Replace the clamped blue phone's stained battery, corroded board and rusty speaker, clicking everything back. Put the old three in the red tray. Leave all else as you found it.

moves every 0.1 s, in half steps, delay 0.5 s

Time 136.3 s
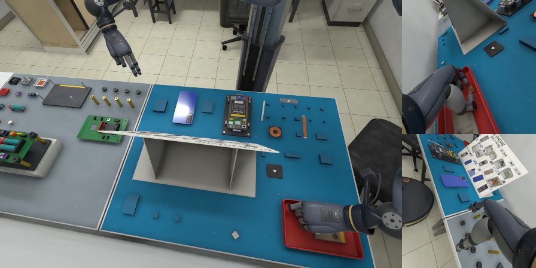C560 R423633413500600499554499416095t515492624i524601626m506602625r490540566l479539560e445575500 L573660275500600506599501485014t517474607i517432608m506456573r490460565l479461559e622566323

L497476500499500501500
L490452498496502501500
L470452492487512504500
L445464486480520508500
L430482482477524511500
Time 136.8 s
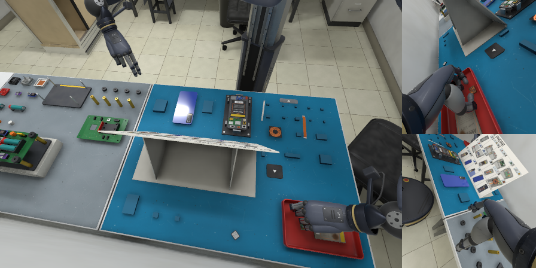C560 R423633413500600499554499416095t515492624i524601626m506602625r490540566l479539560e445575500 L573657275500600506599501485014t517474607i517432607m506456574r490460566l478461560e623564323

L425494480476524512500e473522490
L425502480476524512500
L427504482476524509500
L427508482476524509500
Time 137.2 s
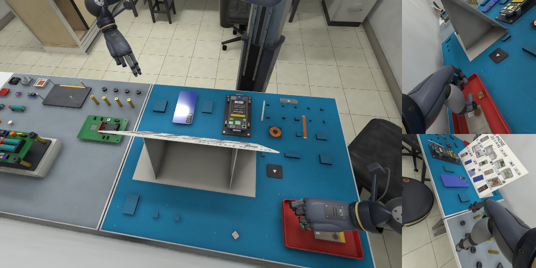C560 R423633413500600499554499416095t515492624i524601626m506602625r490540566l479539560e445575500 L568649273498600499598502479014t517474607i517432607m506456574r490460566l478461560e626560322

L427512479474524511500
L428518477476524512500
L430522476477524511500
L431524477476522509500
